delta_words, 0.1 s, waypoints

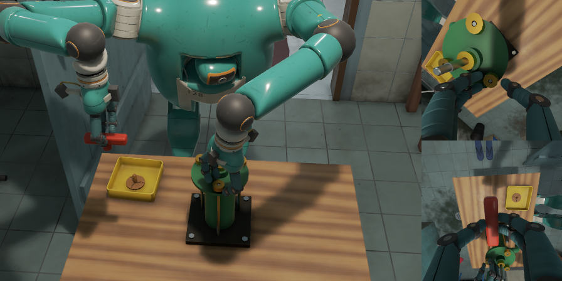R -233 747 837, 1 100 0, 7 0 100, 15, tips 0 -16 144, 12 16 145, -12 16 145. L 15 843 787, -12 98 16, 61 19 -77, 31, tips 0 24 145, 12 -24 147, -12 -24 147. Base. Camera 1049, 0 67 74, 100 1 0

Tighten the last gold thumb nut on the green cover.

R right 0 cw 1 close 15t500535479i500468481m500466480 L right 1 down 4 away 2 tipnear 2 ccw 28 tipright 1 open 1t500500500i500501500m500501500 B500500500
